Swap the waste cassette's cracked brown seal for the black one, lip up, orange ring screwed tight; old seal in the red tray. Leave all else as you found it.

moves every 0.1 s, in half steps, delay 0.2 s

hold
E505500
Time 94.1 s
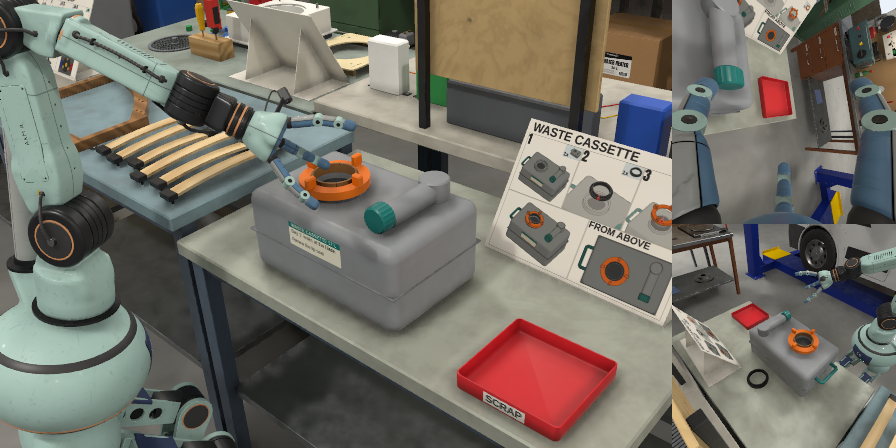C531 R491638532586550491515457411142t500418647i571541647m429541647e358577561

E516501
E523501
E519501
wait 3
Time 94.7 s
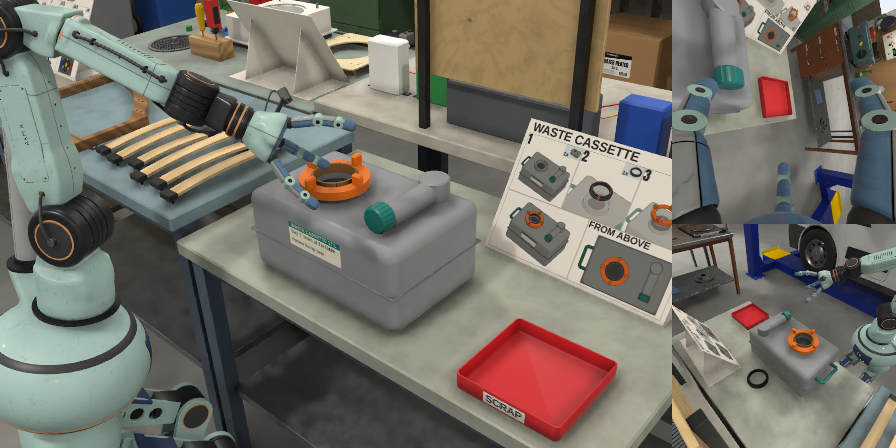C531 R491638532586550491515457411142t500418647i571541647m429541647e358577561

hold
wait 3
B500496500
B499490500
B498483500
B498477499
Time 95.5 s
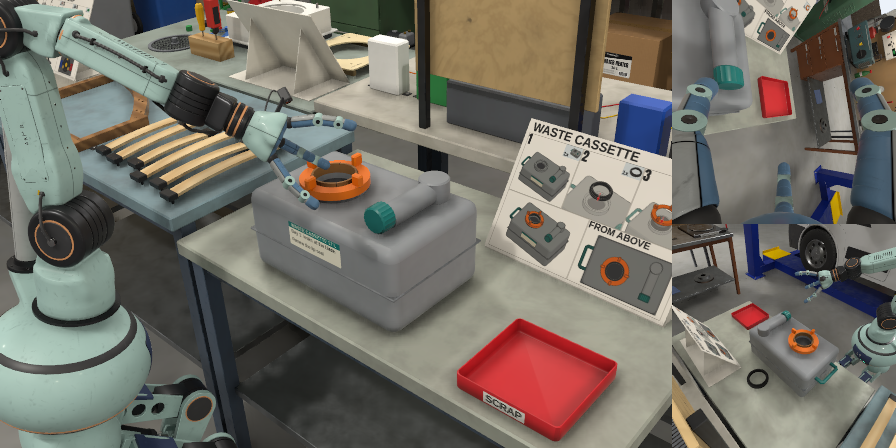C531 R491638530586549490515457411142t500418647i571541647m429541647e359577559

B498472499
B497469499
B497467500
B497466500
B497468499
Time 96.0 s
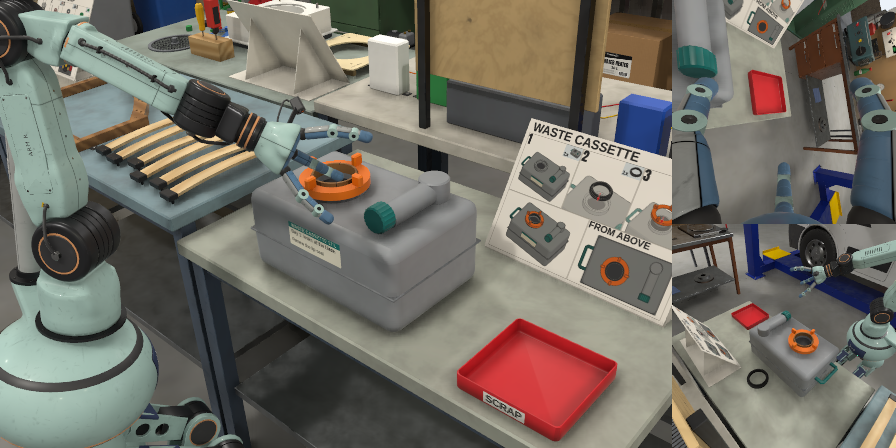C531 R497638518586550490515457411142t500418647i571541647m429541647e364577549

B497471499
B498475499
B498480500
B499487500
B500494500
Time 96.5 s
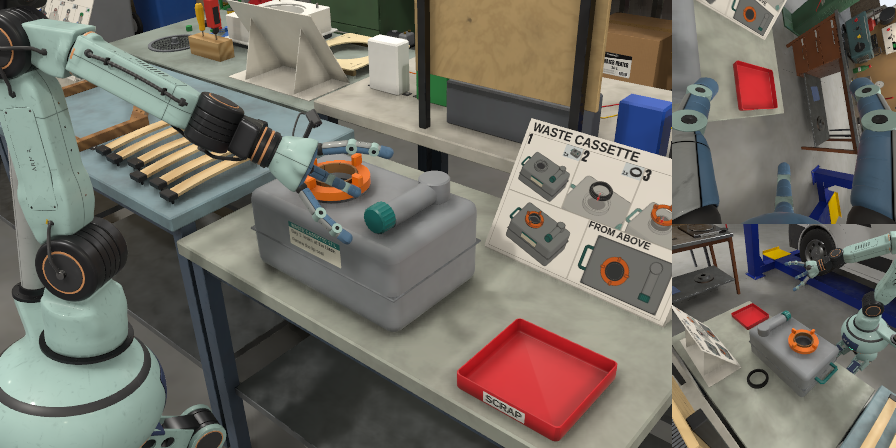C531 R505638503586550490514457411142t500418647i571541647m429541647e372577534

hold
hold
hold
hold
hold
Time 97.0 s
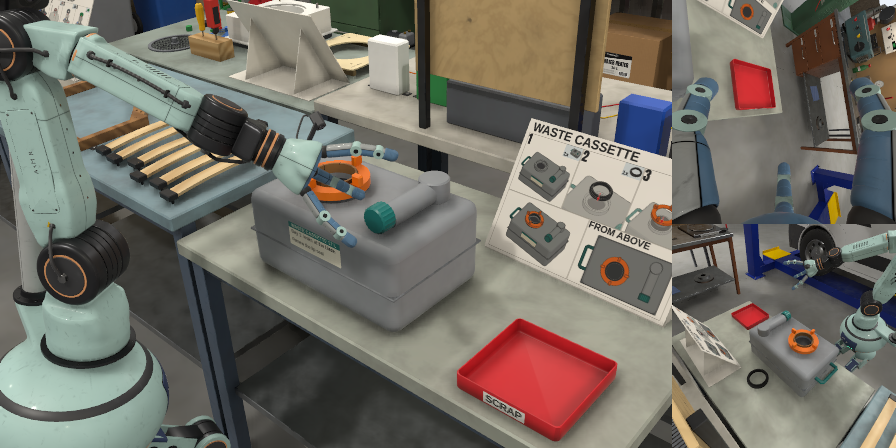C531 R506638501586550490514457411142t500418647i571541647m429541647e373577531

hold
Rt500497499i503502499m497502499
Rt500489494i510506494m490506494
Rt500480487i518510488m482510488
Rt500477483i521512484m479512484
Rt500482486i516509487m484509487
Rt500492492
hold
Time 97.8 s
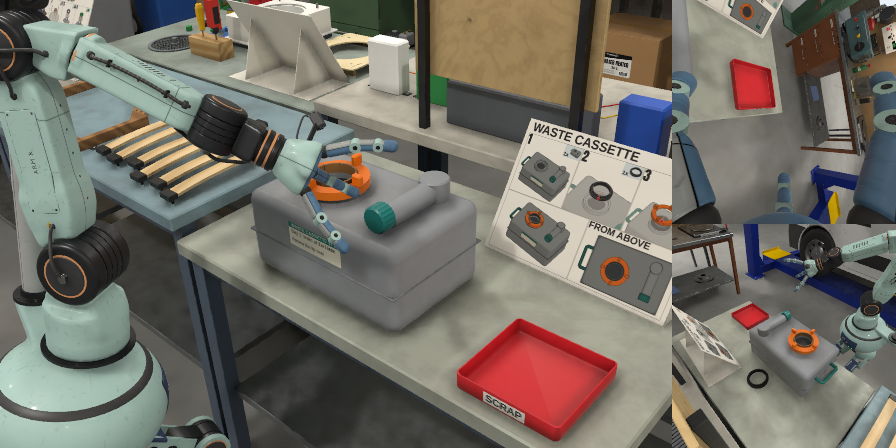C531 R506638501586550490514457411142t500399635i587550637m413550637e373577531

Rt500500499
Rt500502502i498499501m502499501
R508498514501496502500t500512511i489494508m511494508
R517496534504488502500t500512510
R526494560508480504500t500503502i499500500m501500500
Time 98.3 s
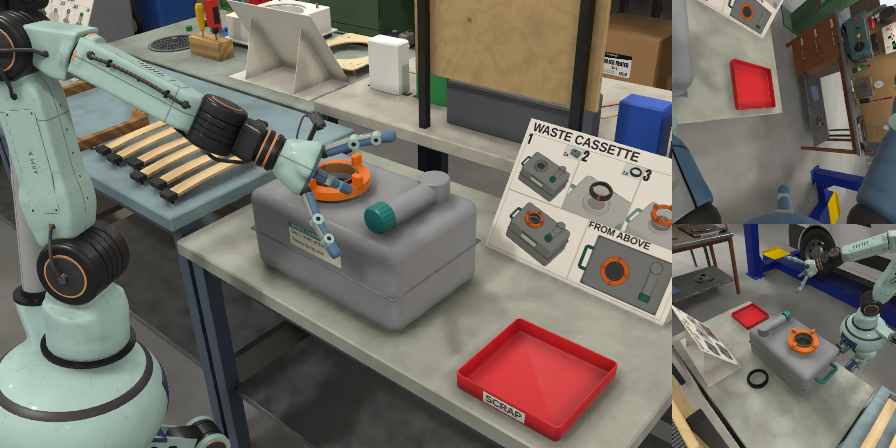C531 R506638501586550491515457411142t500392628i594554630m406554630e374577530

R531492578510474507500t500509504i490494505m510494505
R531494596510468510500t500503502i497498502m503498502
R531496608512464513500
R522500617513464518500
R513506618511464522500
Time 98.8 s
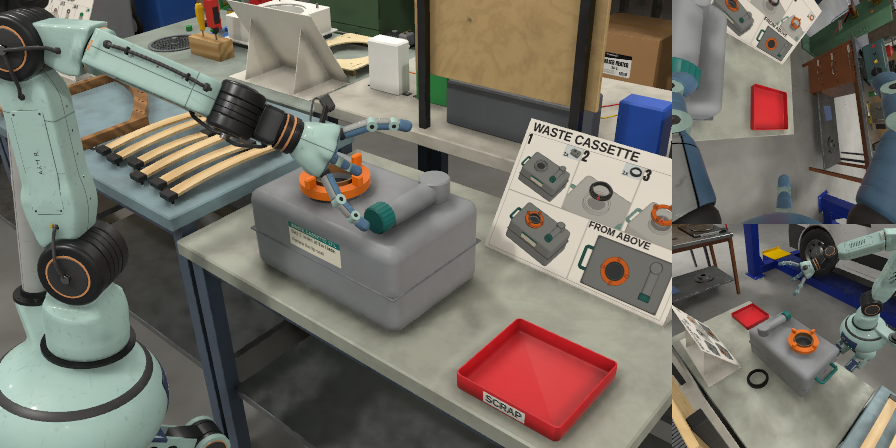C531 R513637522582556513537466414142t500405638i582547638m418547638e381576527

R504510620507462524500
R496514618505462528500
R485522616503464532500
R475528616498466536500
R466532610491468539500
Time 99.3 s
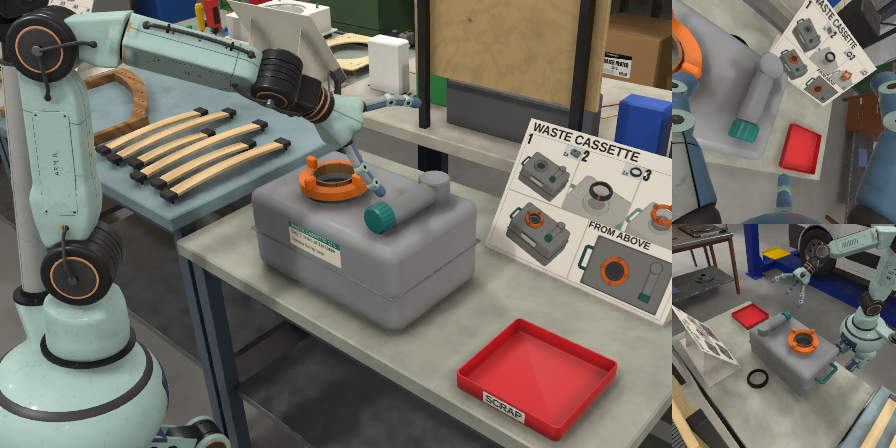C531 R514640554558571540569484429142t500405638i583548638m417548638e394577524

R459538601483470542500
R455542589475474540500
R456540573470480536500
R458538562466488532500
R464534550461494525500
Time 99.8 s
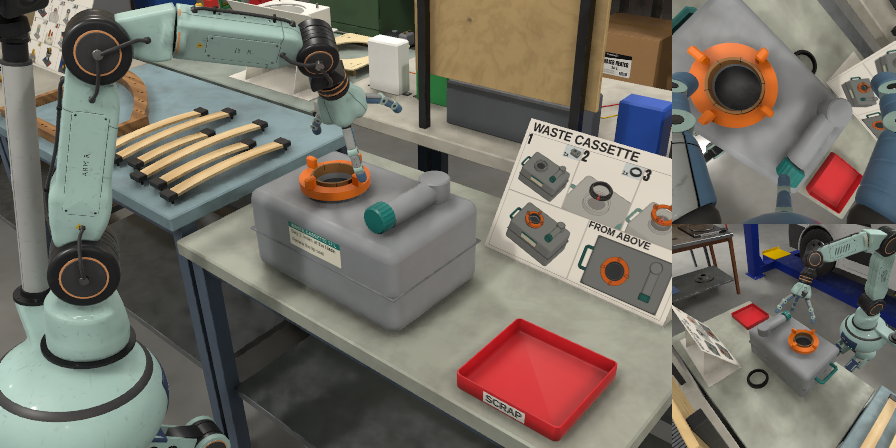C531 R502650580518592536587502450142t500405638i583548638m417548638e412581530

R469528539460498519500
R476522532462500512500
R487514519475500506500
hold
hold
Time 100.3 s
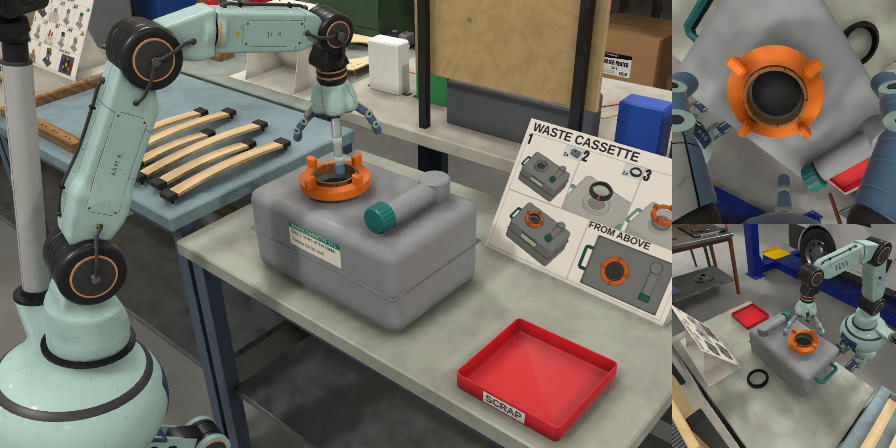C531 R494658590501600504587502452142t500405638i583548638m417548638e421588540

R499500498500500500500 E501500
E511502
E536504
E569508
E601512
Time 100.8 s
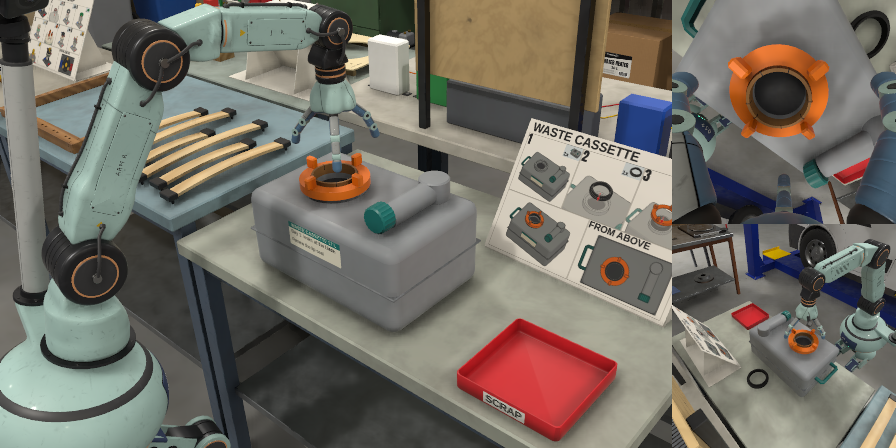C531 R493658591500600500587500451142t500405638i583548638m417548638e422589542

E624514
E632515
E626514
E605512
E573509
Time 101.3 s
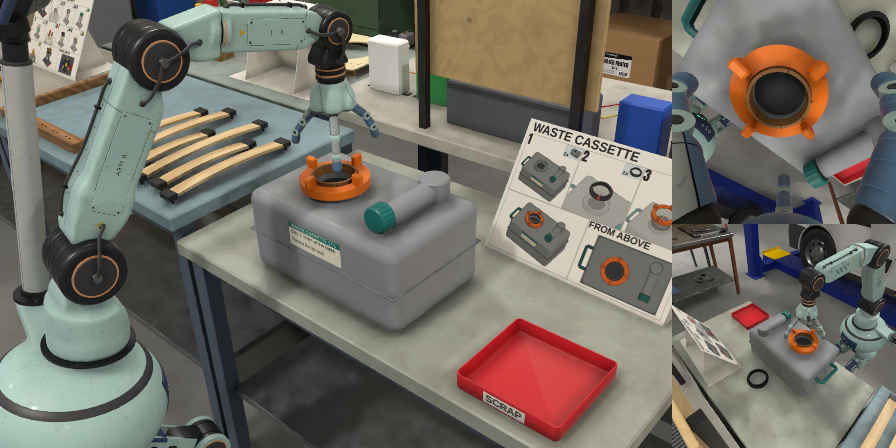C531 R493658591500600500587500451142t500405638i583548638m417548638e422589542

hold
hold
hold
hold
hold
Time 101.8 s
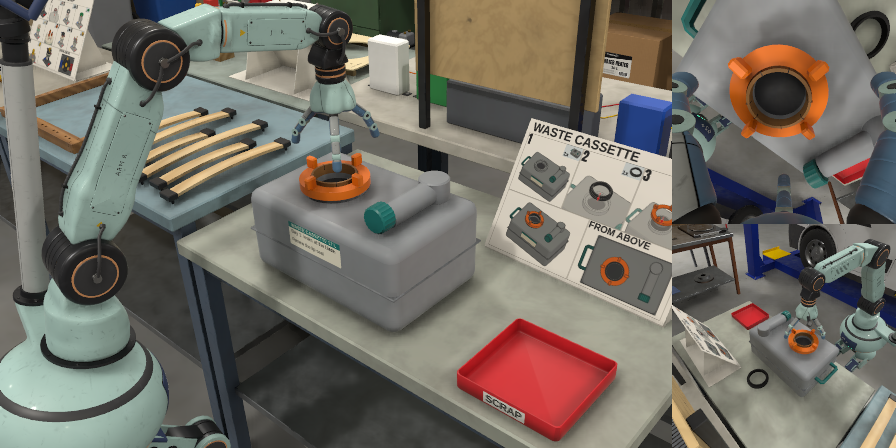C531 R493658591500600500587500451142t500405638i583548638m417548638e422589542

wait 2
R496520501500504500500t500504503i496498503m504498503
R491540501500506500500
R494548500500506500500t500501500i499499501m501499501
R496548499500504500500t500507503i490494505m510494505
R498544499t500500499i499500500m501500500
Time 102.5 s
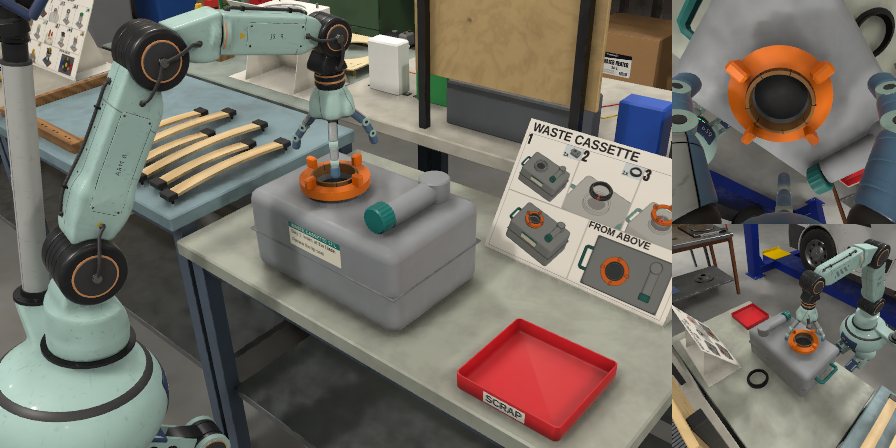C531 R492664591500600500586500449142t500408641i580546640m420546640e422589542

R500538500500502500500t500509504i488493506m512493506
R500530500t500517506i477487508m523487508
R500520500t500524508i468481508m532481508
R498510499t500494499i509505497m491505497
Rt500489496i513508494m487508494
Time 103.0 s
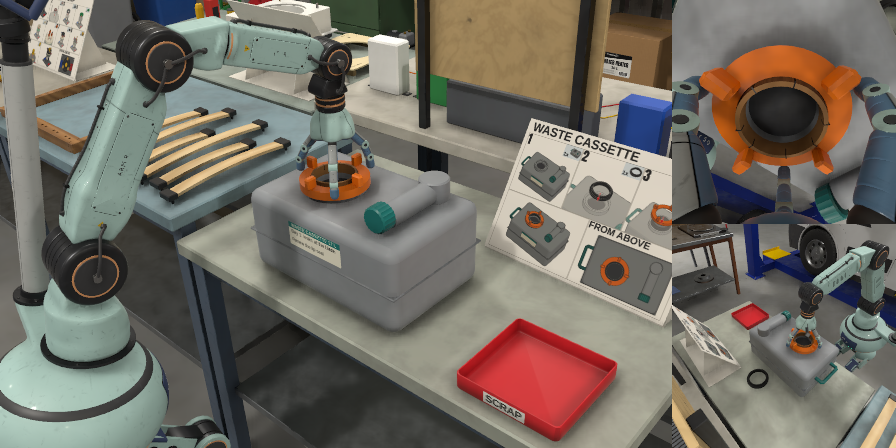C531 R492674591500600500585500447142t500417644i568539646m432539646e423590543

Rt500488495i514509493m485508493
Rt500495497i507504496m493504496
Rt500501500i501500500m499500500
Ri498499501m502499501
Ri498499501
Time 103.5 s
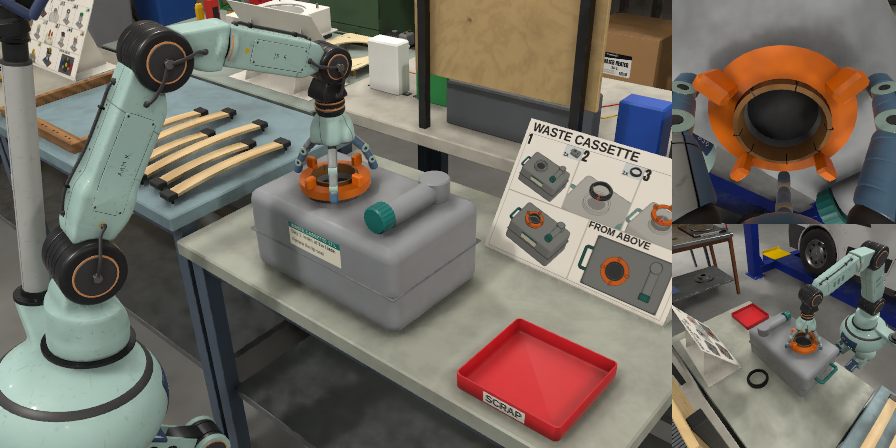C531 R492675591500600500585500447142t500407641i581547640m419547640e423590543

Rt500507504i493496504m507496504
Rt500505503
hold
Rt500502501i496498502m504498502
Rt500502501i497498502m503498502
Rt500502502i497498502
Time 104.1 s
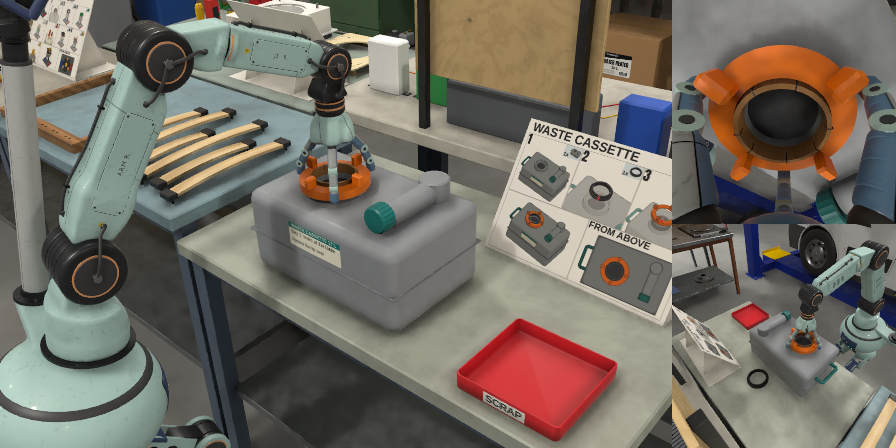C531 R492675591500600500585500447142t500414644i574543644m426543644e423590543

Rt500503502m502499501
Rt500505502i497498501m506497501
Rt500501500i501501500
Rt500502501i497499501m502499501
Rt500514504i481489506m516491505
Rt500528506i463479506m533481506
R502502501t500538506i453472504m546473503
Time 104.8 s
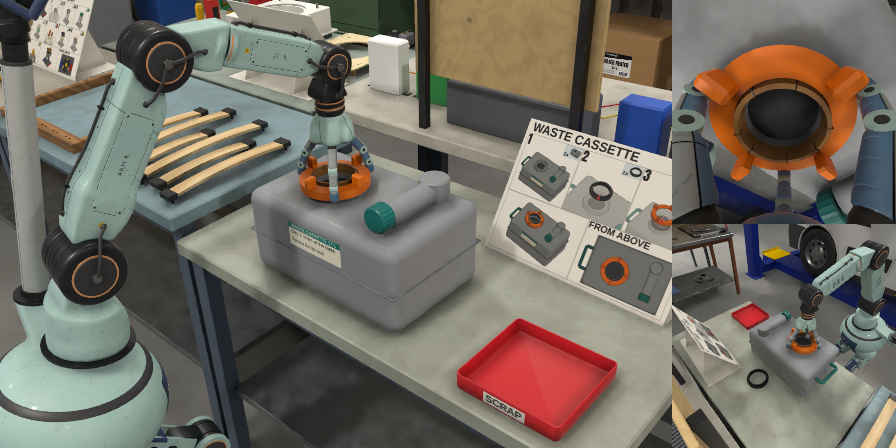C531 R492675591500600500585500447142t500417646i570541646m431540647e423590543

R500510500
R500516500500498500500
R501516498500484500500i455474503
R503516499500468500500
R501516498499450497500i456471503m548476503
R501514498499436497500i456472503m548476503
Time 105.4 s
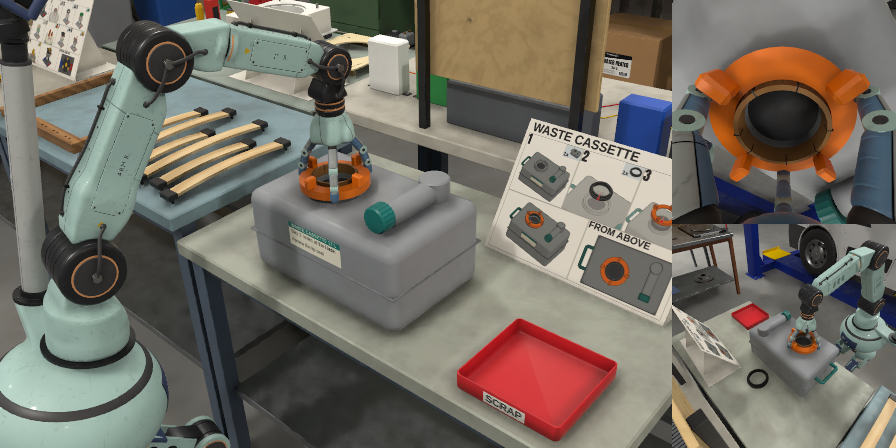C531 R492675591500600501588500453142t500419647i566541647m430537647e424590543

R501512498500428500500
R501508498501426498500
R501504498501426498500
R501502498501426498500i454474503m546473503
R501502498501428496500
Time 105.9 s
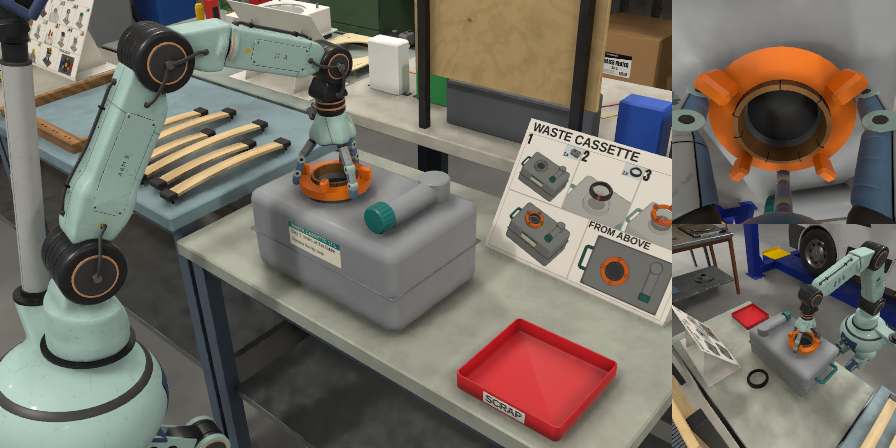C531 R492675591500600500600500510142t500419647i568540647m432539647e424590543

R501502496503434497500
R503502497503458499500i454475503m545472503
hold
hold
R501500498500500500500i453476503
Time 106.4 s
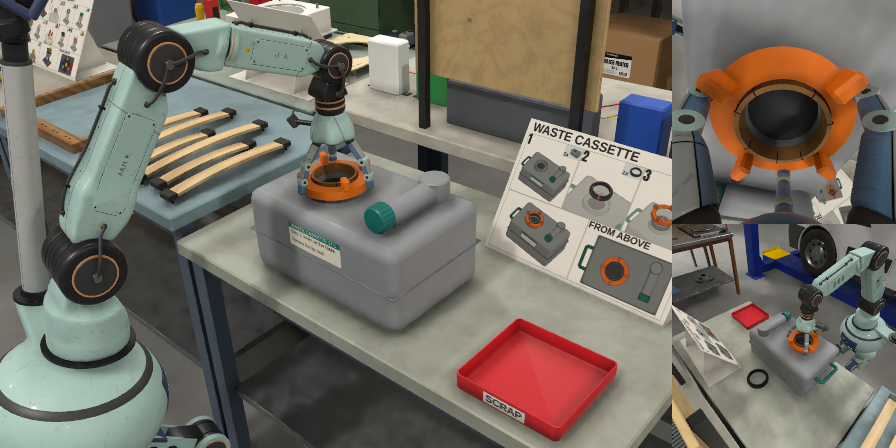C531 R492675591499600499582501557142t500419647i568540647m432539647e424590544

hold
Rm544471503
hold
R500500500500500500500
hold
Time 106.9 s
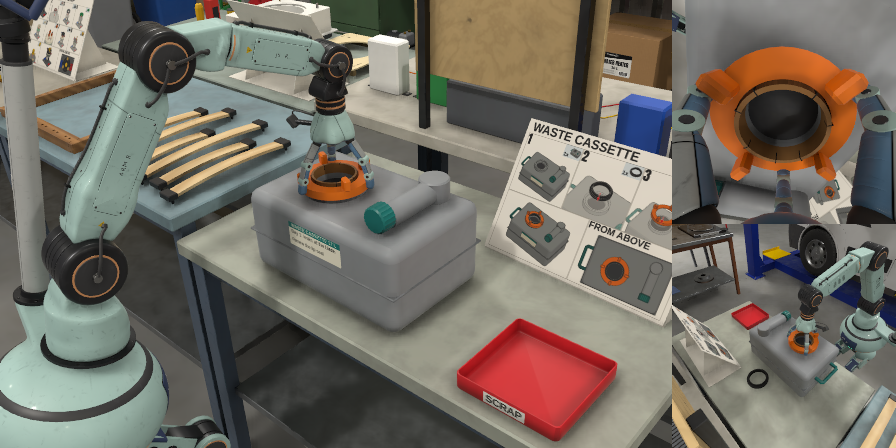C531 R492675591499600499582502557142t500419647i567541647m431539647e424590544

Ri452476503
hold
Rt501533505i455477503m543472503
Rt500516504i479489505m520487505
Rt500499500i501500500m500501500
Rt500498500i502501500m498501501
Rt500496499i504502499m497502500
Rt500490494i510505494m491506494
Rt500476482i522511483m480513483
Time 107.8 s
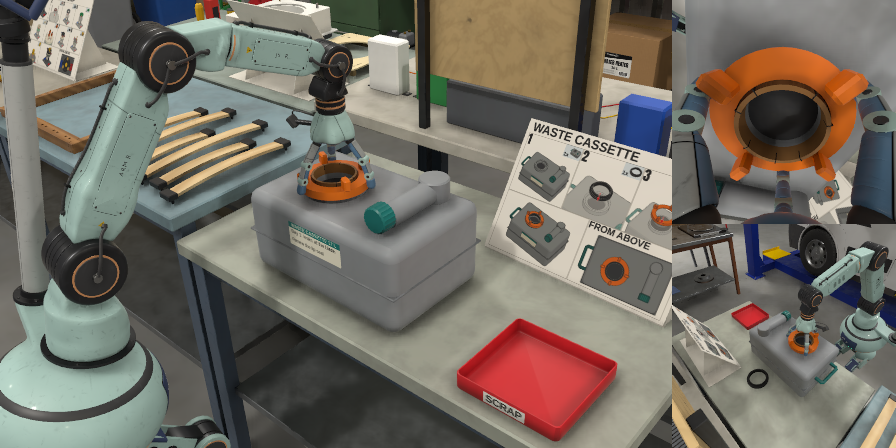C531 R492675591499600499582502557142t500416646i570543646m427540646e424590544

Rt500481485i519509486m483511486
Rt500490492i512506491m489507491
Rt500500499i504501497
hold
R506486494507500490500
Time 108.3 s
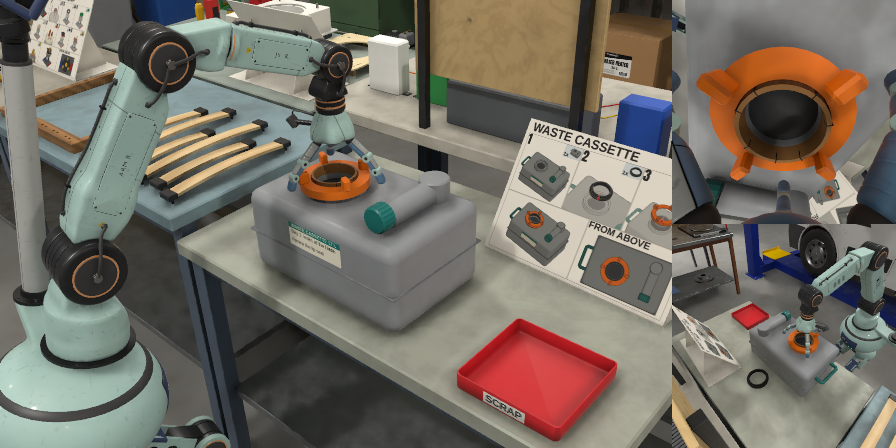C531 R492675591499600499582502557142t500395631i590553632m409552632e424590544

R517466485515500478500
R524450483521502467500
R529444488528504458500
R521448494532506451500
R509454497533506450500
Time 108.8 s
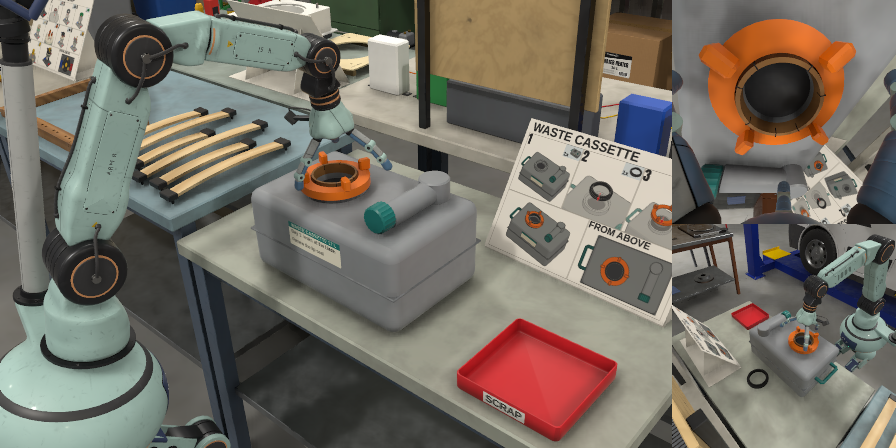C531 R496667589517598511580479556142t500396631i590552633m409552632e417585538

R507464492529506455500
R515476480524510465500
R538488472513514479500
R567496469505516491500
R588500488501514498500
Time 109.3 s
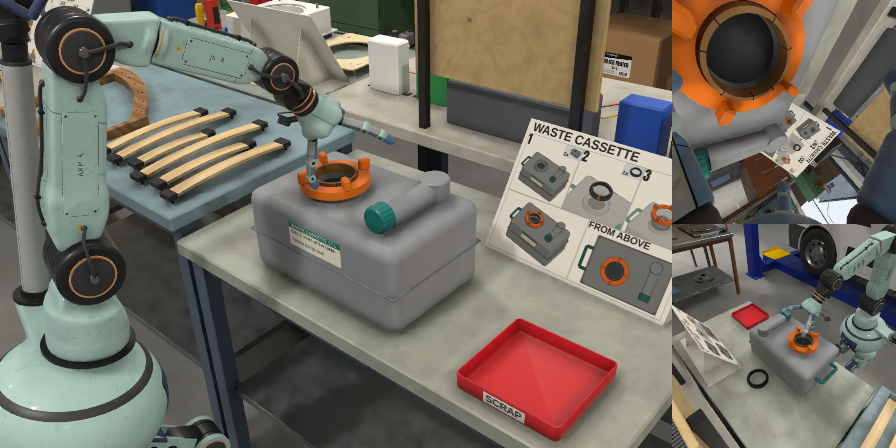C531 R503657586555577531567437538142t500396631i590552633m409552632e399578525

R598502514500508500500
R588500547501500498500
R570500579501492498500
R537500602501484498500t500503502
R506500615501478498500t500503503
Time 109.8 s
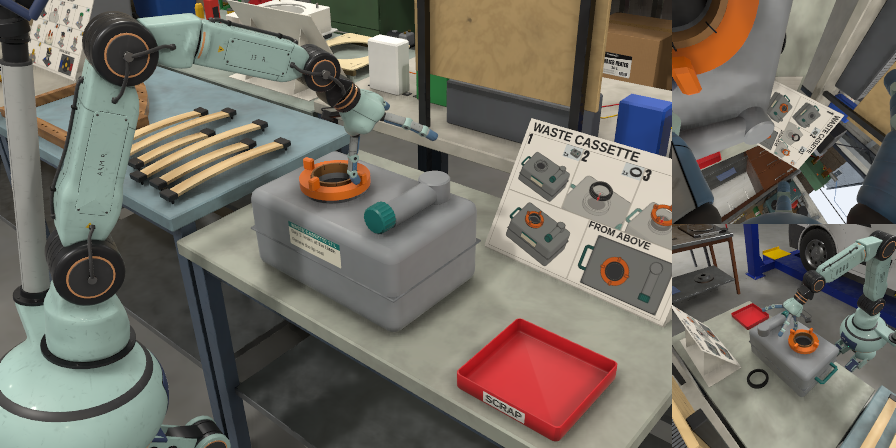C531 R525656590557577529569436534142t500394629i590552633m409552632e413582533

R469500612501476496500t500504503
R436500603503474497500t500504503
R410498579503476499500
R393498548502478501500
R389500511502482501500
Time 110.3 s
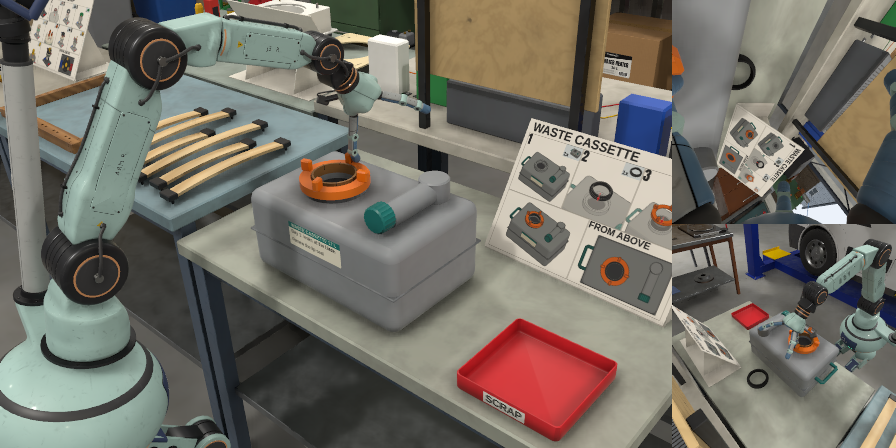C531 R515656621549577541558436550142t500398633i590552633m409552632e419587542

R395500475502488501500
R416500440499498502500t500498499
R444500413499508502500t500497498
R481500395499518502500
R516500383499526502500t500496497
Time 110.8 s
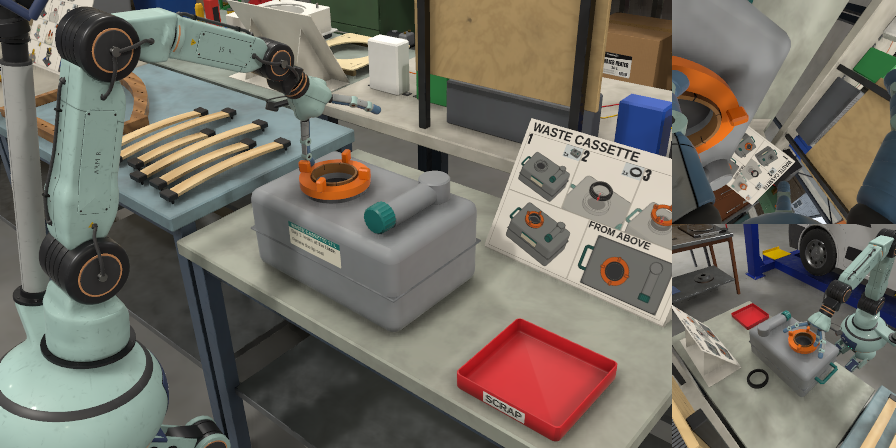C531 R492656615546576545554435554142t500399634i590552633m409552632e405580532

R551500390499530502500t500496497
R581500404499532502500
R599500433497528501500t500497498
R608500465496522499500
R604500503
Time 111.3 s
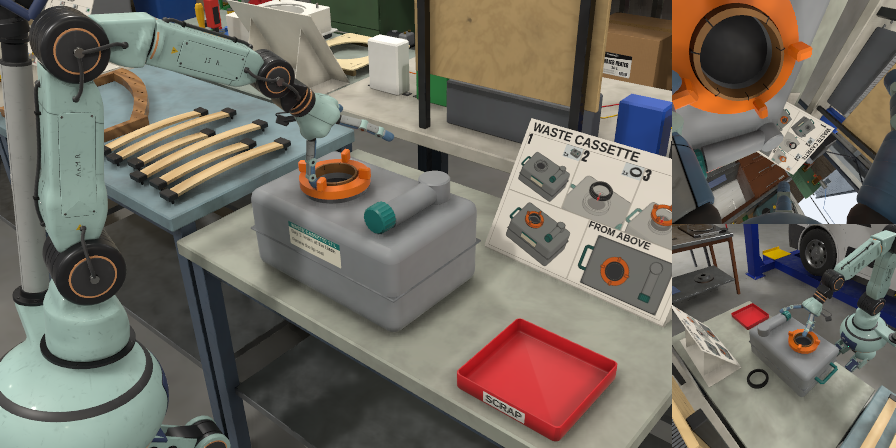C531 R503656586555577533567436538142t500395630i590552633m409552632e397577524

R594500542499502497500t500502501
R572500577501492498500t500503502
R543500602501484498500
R507498611501480496500t500505503
R472498615501476496500t500505504
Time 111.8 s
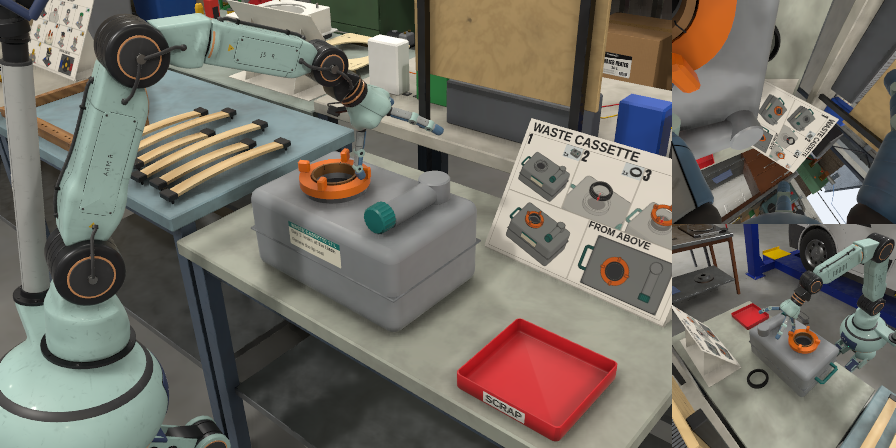C531 R527656595555578530569437536142t500392628i590552633m409552632e417584535

R438498604503474499500t500505504
R411500583503474499500t500504503
R394500550503478499500
R388498517502482501500
R396498478502488501500
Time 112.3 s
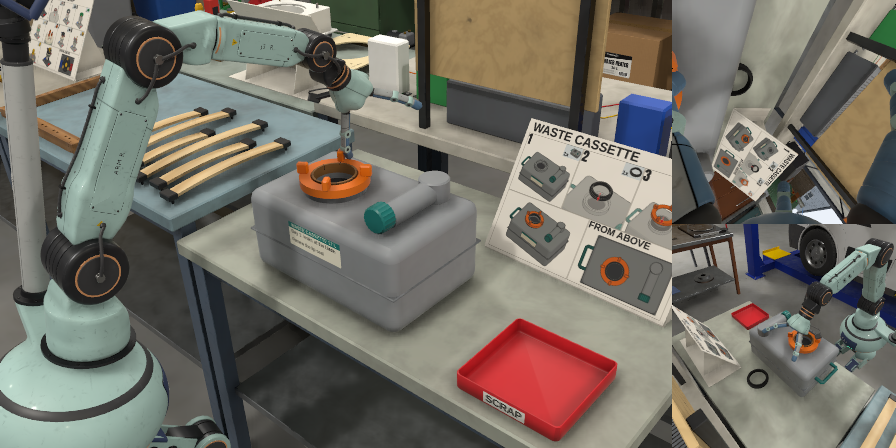C531 R513656622548577542557436551142t500398633i590552633m409552632e419587542

R415500444t500498499
R442500417499506502500t500497498
R474502395499518502500t500496497
R513502387499526502500t500496497
R547500385499532502500t500496497
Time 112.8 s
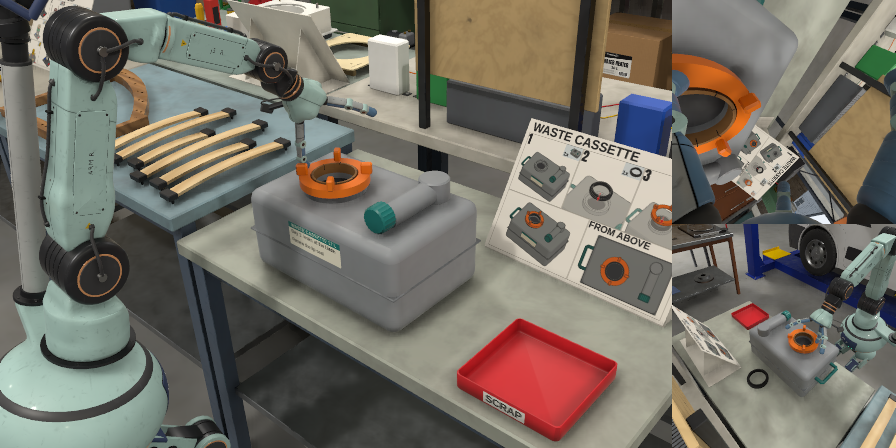C531 R490655606548576543556435551142t500399633i590552633m409552632e399578526

R578500401497532501500
R598498428497528501500t500497498
R608498465498522499500
R607500500498512499500
R595500538499502497500
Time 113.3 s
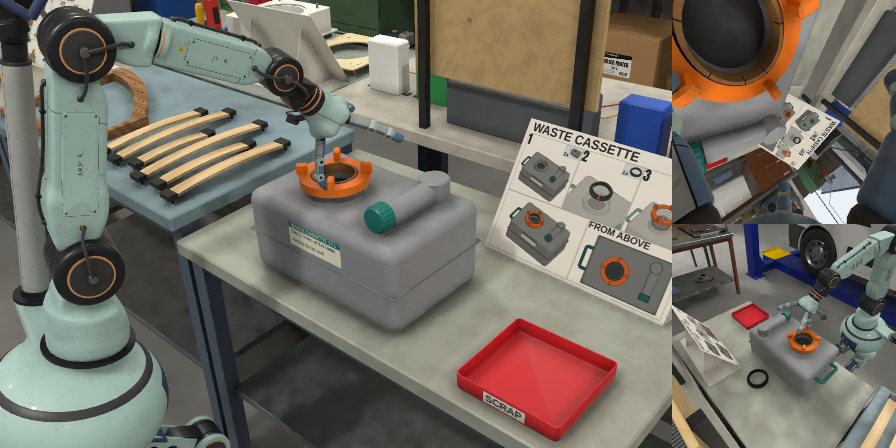C531 R508655584556577531568436535142t500394630i590552633m409552632e400578526

R574500572499494497500t500503502
R545500598499486497500
R512500615501480496500t500505503
R475500614503476497500t500505504
R442498605503474499500t500505504
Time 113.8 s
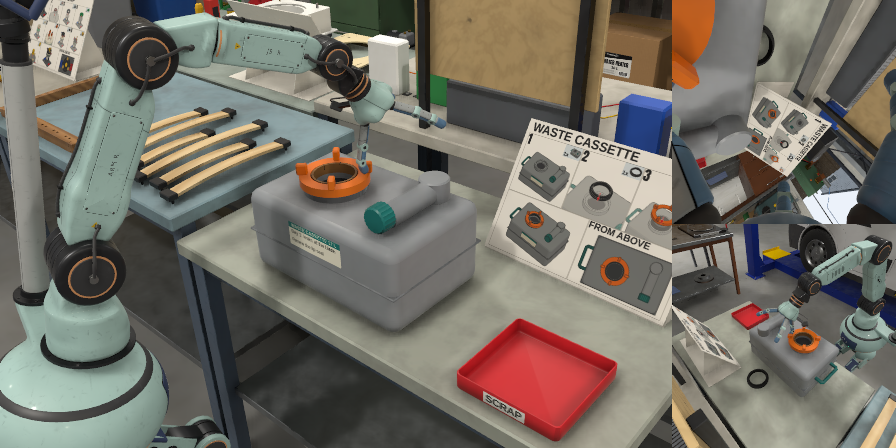C531 R527655604554577533566437540142t500393629i590552633m409552632e421587539

R415498582503474499500t500504503
R396500555503476499500
R389498519502482501500
R394498483502488501500
R412500447502496501500t500498499
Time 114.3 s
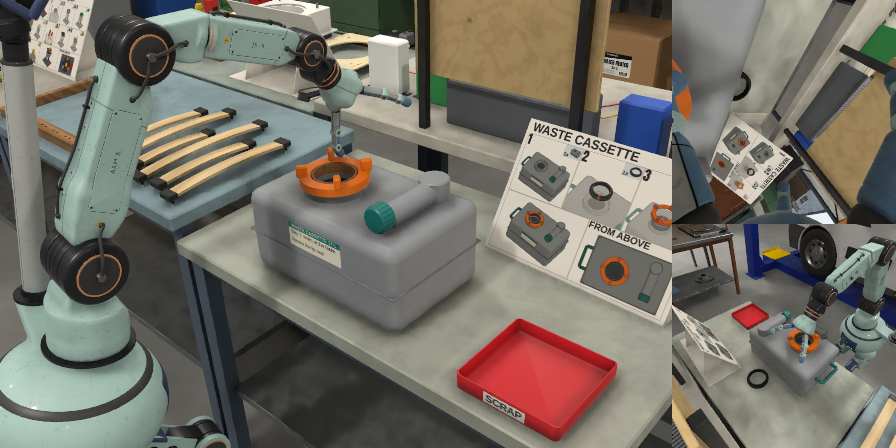C531 R504655623547577545555436553142t500399633i590552633m409552632e413584539

R436500417499506502500t500497498
R471502399499516502500
R509500385499524502500t500496497
R536500392499528502500t500496497
R553500412497526501500t500496497
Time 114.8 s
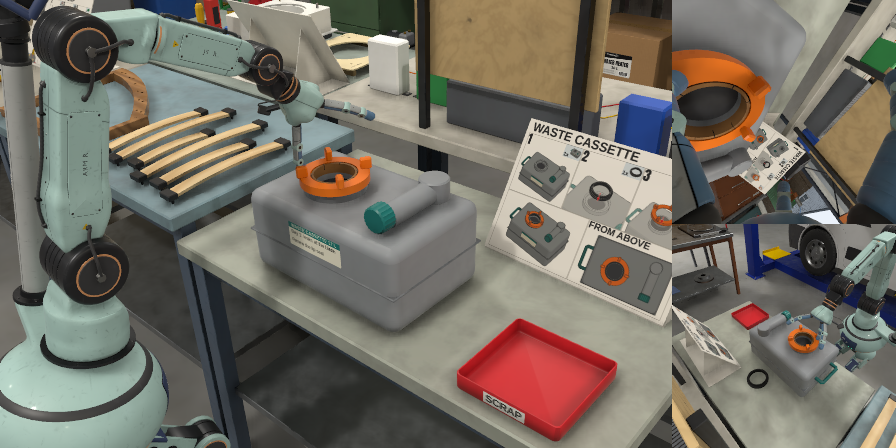C531 R492655601550576542559435548142t500398633i590552633m409552632e397577524

R544500447497518501500
R522500478t500499500
Rt500501501
R500500500
Rt500503502i499500501m501500501
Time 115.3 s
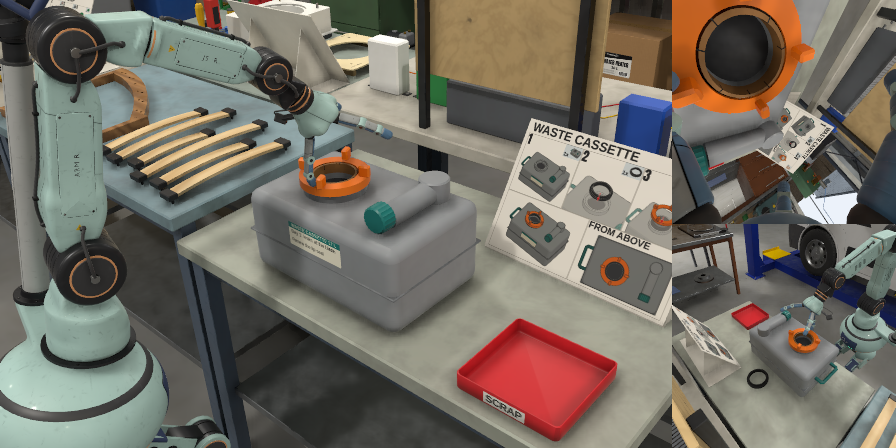C531 R500655587554577534565436540142t500395630i590552633m409552632e396577524

R502498501494504511500t500513510i490494508m511494508
R504492501487506529500
R503496505480508544500t500505504
R495504509475510551500t500501500i497499501m502499501
R485518514472512554500t500505502i490495505m509495505
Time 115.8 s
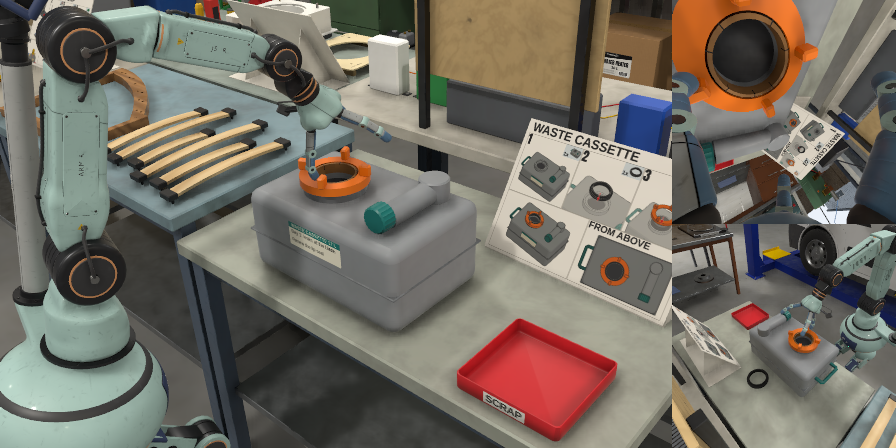C531 R500654587540588524578453542142t500406639i581547640m419547639e403579528

R472534521470512555500t500501500i499500500m501500500
R470548522475510545500t500507504i488493506m512493506
R478556518485506527500t500516506i476486508m523486508
R484554510494502513500t500522508i468481509m531482509
R492548504t500495498i511506495m490506496
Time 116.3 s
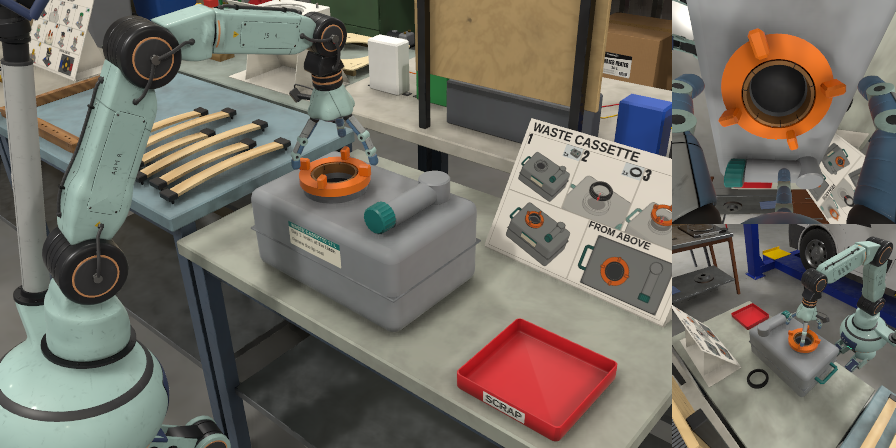C531 R493664591502600501592498539142t500414643i568539646m431540645e421588541

R498536499t500485495i523513491m479513492
R501536498499500502500i528517489m473517490
R504530499i515509492m479512489
Rt500499499i504502498m493504496
R498500499i499499501m500499500
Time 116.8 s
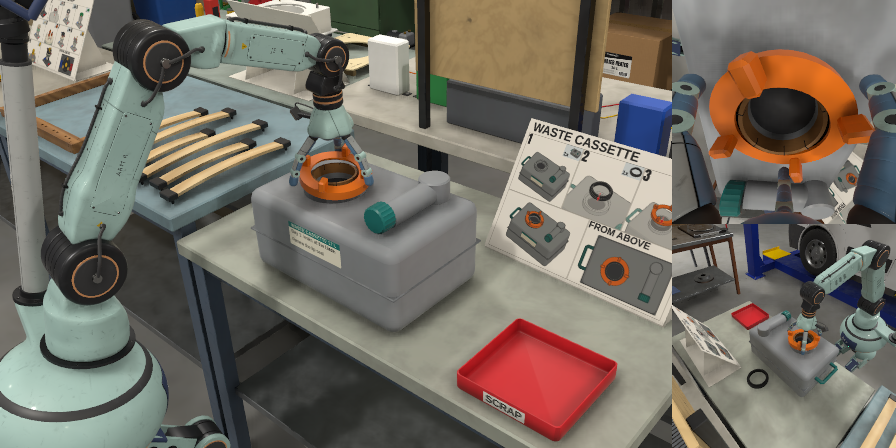C531 R492673591501600499592500538142t500408641i580546641m422546642e422589543

Rm503498502
Rt500503502i496498502m504497502
Rt500513506i487493506m512493507
R500498500t500511506
Rt500509504m509495505
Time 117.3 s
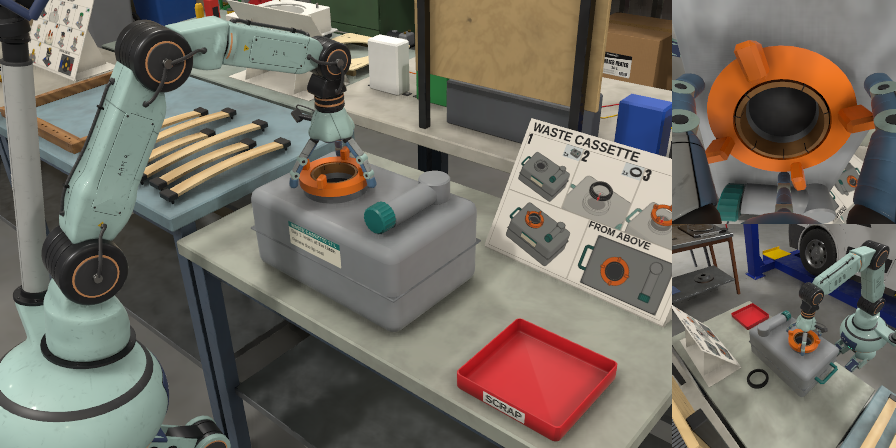C531 R492673591500600500592500539142t500412643i577544642m422545642e423589543

Rt500498499i491495502m507496502
Rt500496497i494497502m506497502
Rt500502500i488493504m512493504
Rt500509503i481489505m520489506
Rt500511504i478488505m522488506
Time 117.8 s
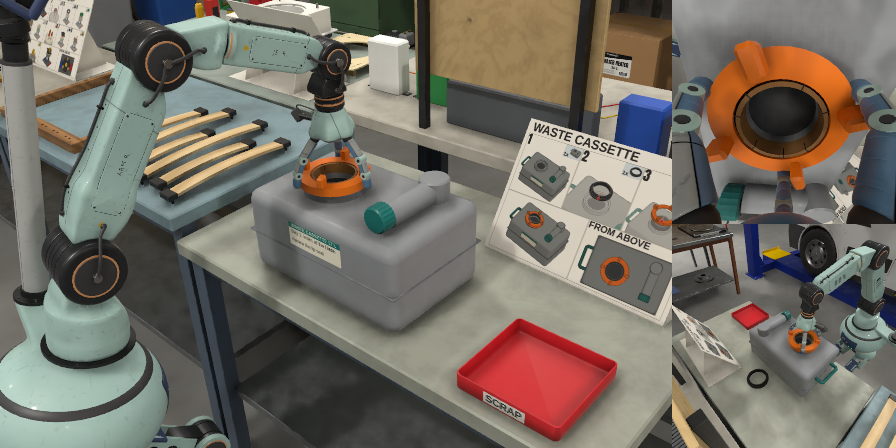C531 R492673591500600500592500539142t500415644i568539646m430539646e423589543

hold
R498496499
R498492499
R498490499
R498490499m520490505
hold
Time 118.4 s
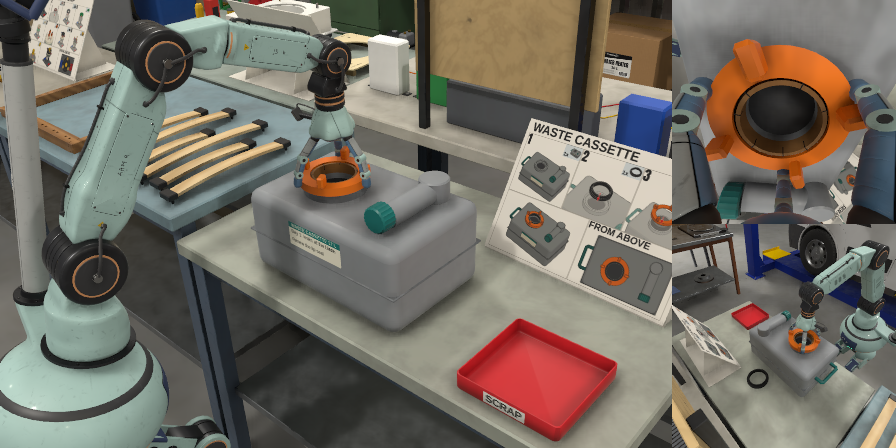C531 R492672591500600500592500539142t500416645i568538647m432538647e423589543

hold
R497496501
R486482504
R470468509500498500500
R440466519502500501500
